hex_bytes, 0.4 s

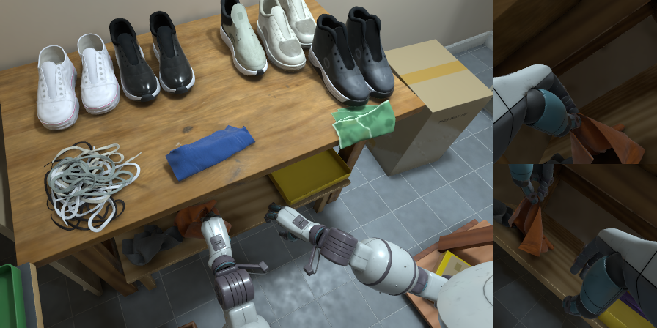R 117 1038 451, -27 92 29, -63 -40 67, 44, tips 21 26 153, 30 90 154, 6 90 154. L -97 972 424, -27 78 57, 33 63 -70, 0, tips 22 -58 152, 24 -75 154, 9 -56 79. Base. Camera 1495, 1 83 56, 100 -1 0

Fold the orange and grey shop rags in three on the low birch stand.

7DB7E77EC7FD8047F5A0980080080080080080080080080080C7B37A97CF803802FFF800800800800800800800800800800800800
